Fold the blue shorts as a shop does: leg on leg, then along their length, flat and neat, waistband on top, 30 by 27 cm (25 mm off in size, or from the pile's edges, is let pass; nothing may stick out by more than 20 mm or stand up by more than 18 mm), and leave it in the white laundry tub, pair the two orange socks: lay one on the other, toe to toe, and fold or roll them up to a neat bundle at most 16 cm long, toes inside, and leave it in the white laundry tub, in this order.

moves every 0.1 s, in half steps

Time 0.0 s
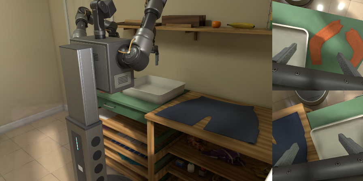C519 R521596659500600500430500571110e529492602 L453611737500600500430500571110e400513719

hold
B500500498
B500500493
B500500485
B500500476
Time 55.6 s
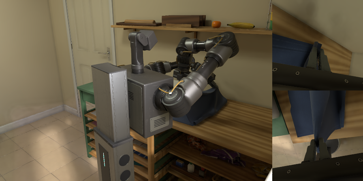C519 R564624595497599516576513436010e604547535 L644648667571571504562441448007e534608663

R462520531498500499500 L477508518
R463524529496500500500 L478510520499502502500
R463526529 L479510518499502502500
R466528528496500500500 L479512518498502503500
R467530526 L479512515
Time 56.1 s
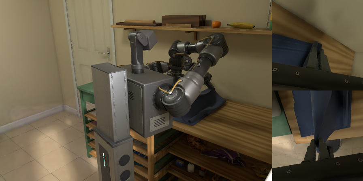C519 R556630602497599513576511436010e596549547 L639650672569572502563442448007e530609666

R468532525497500501500 L482514514500502504500
R469534523497500501500 L482516514
R472536522497498501500 L484516514499502502500
R475538522497498501500 L485518512499502502500
R477538518496500500500 L486516510499502502500
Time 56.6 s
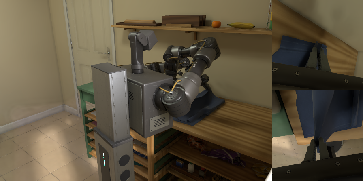C519 R548640609497599510576509436010e590555556 L634655675567574500563443447007e527611669

R479540515 L486518510498502503500
R482540514498500499500 L489518510
R483540515497500501500 L490516508
R485540512 L491516506501502503500
R486540510497500501500 L491518506
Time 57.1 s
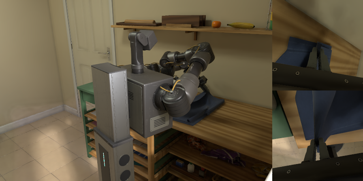C519 R544649612497600507576507435010e586562564 L632659677566575499563444447007e526612670

R489538507 L494518506499502502500
R491538506498498499500 L493518503499502502500
R491534506498500499500 L496514502
R494534506497500501500 L496514502499500502500
R495530504497500501500 L496512502499500502500
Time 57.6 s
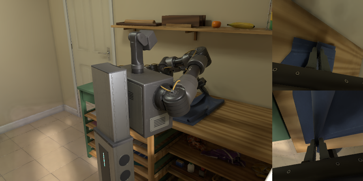C519 R541659614497600505576505436010e583568568 L630663679564576497564444447007e525614670

R496530502 L497512501
R497526501498500499500 L499512502501502503500
R497524501 L499510502
R497520501 L500508500
R499516502 L498506499
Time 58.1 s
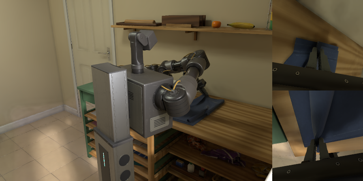C519 R541665615497600504576504436010e582573571 L630666679563577497564445446007e526614669

R500508500
L500500500
hold
hold
hold
R496502502499500502500 L497500501
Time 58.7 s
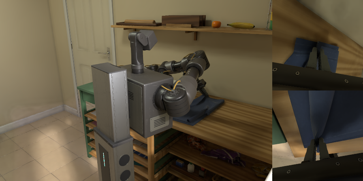C519 R541666615497600504576504436010e582574571 L630666679563577497564445446007e526615669

R493502503 L497502501
R491504506501500503500 L496504502499500502500
R489504507502500504500 L497504505
R489506507504500505500 L497504505
R487506509504500505500 L494504506
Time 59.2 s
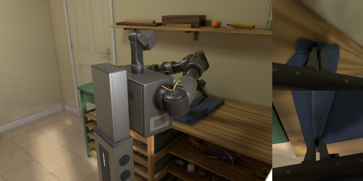C519 R539667616495600504576506436010e582575571 L629667680563578497564446446007e526615669

R487506509504500505500 L494504506
R485506509504500505500 L494504506
R486508508504500505500 L494504506
R486508508504500505500 L494504506
R487506509504500505500 L496504507
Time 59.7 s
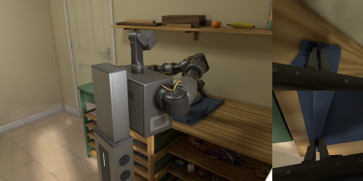C519 R535669618491599508576512436010e582578572 L628668681563578497564446446007e524615670

R487504509504500505500 L496504507
R490504505
R492504505503500502500 L496502502
hold
R497502501 L499500502
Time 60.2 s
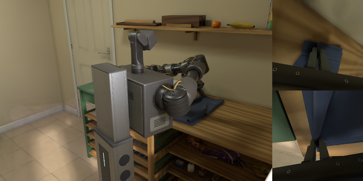C519 R533670620488599510576516436010e582580572 L627669682563578496564446446007e524616671

R498500499
hold
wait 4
R497500501499500502510 L501498498500500500508
R496500502499500502520 L505496496500500500519
R495500504 L507494493
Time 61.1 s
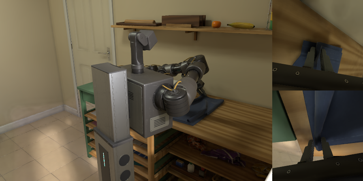C519 R533670620488599510575516436028e582580572 L628669682563578496564445446023e524616670

R495500504500500500523e495508504 L507492493500500500516
R493498503e498512503
R496494502500500500512e501514503 L499494502
R496490502e502508501 L490494508
R499486502e500500500 L484492514
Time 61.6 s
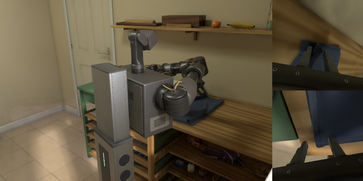C519 R532669621488599510575516436055e582582573 L628667682563578496564445446032e524615670

R497482501 L478490517
R500476500 L478484517
R501470498 L477474514
R504462498 L477466507
R506458494 L479458499
